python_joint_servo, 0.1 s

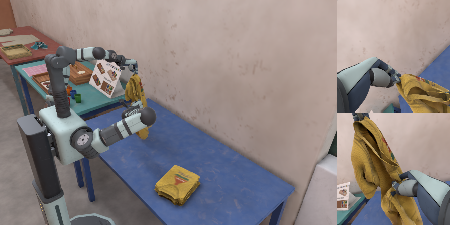R joints 119 28 55 124 -5 49 8, 508 72 320, 26 92 -30, 96 -22 16, 0, tips 17 59 94, 17 71 108, 4 31 101, -11 56 102. L joints 156 17 65 89 68 -9 -19, 542 87 509, 34 0 -94, -94 1 -34, 0, tips 12 -35 104, 18 -42 105, 3 -39 105, -10 -38 102. Torso joints 734. Base. Camera -313 -1222 1151, 56 65 -51, 76 -64 2
right.servo_j([2.077, 0.484, 0.960, 2.157, -0.085, 0.853, 0.146])
right.gripper.move(0.000)
right.move_thumb(0.017, 0.059, 0.094)
right.move_index(0.017, 0.071, 0.108)
right.move_middle(0.004, 0.031, 0.101)
right.move_ring(-0.011, 0.056, 0.102)
left.servo_j([2.722, 0.305, 1.139, 1.546, 1.189, -0.157, -0.340])
left.gripper.move(0.000)
left.move_thumb(0.012, -0.035, 0.104)
left.move_index(0.018, -0.042, 0.105)
left.move_middle(0.003, -0.039, 0.105)
left.move_ring(-0.010, -0.038, 0.102)
torso.move(0.734)
base.move(0.000, 0.000, 0.000)

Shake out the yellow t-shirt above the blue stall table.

right.servo_j([2.078, 0.485, 0.959, 2.152, -0.086, 0.847, 0.145])
right.move_thumb(0.017, 0.071, 0.084)
right.move_index(0.017, 0.058, 0.108)
right.move_middle(0.005, 0.027, 0.098)
right.move_ring(-0.010, 0.057, 0.103)
left.move_thumb(0.019, -0.075, 0.077)
left.move_index(0.014, -0.015, 0.089)
left.move_middle(0.005, -0.027, 0.097)
left.move_ring(-0.010, -0.038, 0.103)
